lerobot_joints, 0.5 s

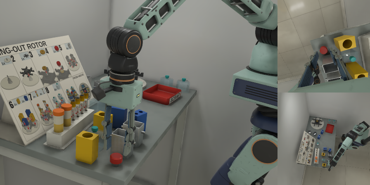R joints -61 58 15 71 -16 53 -24, 241 578 65, 0 0 -100, 97 24 0, 47. Torso joints 398. Base. Camera -206 1130 468, 55 -77 -33, -79 -60 9
{"j1.pos": -61.5, "j2.pos": 58.3, "j3.pos": 14.8, "j4.pos": 71.3, "j5.pos": -16.0, "j6.pos": 52.5, "j7.pos": -24.3, "grip.pos": 34, "t1.pos": 397.9, "forward.pos": 0.0, "left.pos": 0.0, "turn_left.pos": 0.0}

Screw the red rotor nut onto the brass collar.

{"j1.pos": -61.6, "j2.pos": 61.4, "j3.pos": 14.4, "j4.pos": 71.0, "j5.pos": -16.6, "j6.pos": 49.3, "j7.pos": -24.3, "grip.pos": 18, "t1.pos": 397.9, "forward.pos": 0.0, "left.pos": 0.0, "turn_left.pos": 0.0}
